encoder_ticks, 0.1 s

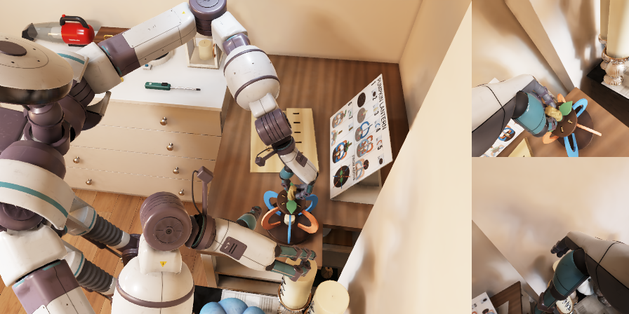R joints 68 48 -11 136 45 -106 104, 635 -256 526, 53 53 -66, 69 -72 -2, 119, tips 21 -14 152, 30 130 154, 6 130 155. L joints 122 38 -111 108 69 -57 59, 708 59 220, -13 6 -99, -93 34 14, 10, tips 21 -41 152, 34 -81 154, 8 -63 153. Torso joints 502. Base. Camera 574 -627 1253, -4 62 -79, 100 3 -3
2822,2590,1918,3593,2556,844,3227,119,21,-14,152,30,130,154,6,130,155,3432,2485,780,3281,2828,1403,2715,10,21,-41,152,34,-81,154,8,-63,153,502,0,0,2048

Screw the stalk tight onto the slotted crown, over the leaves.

2814,2590,1916,3592,2553,848,3227,119,21,-14,152,30,130,154,6,130,155,3469,2482,713,3248,2969,1540,2440,0,22,-49,150,33,-74,153,8,-62,153,504,0,0,2048
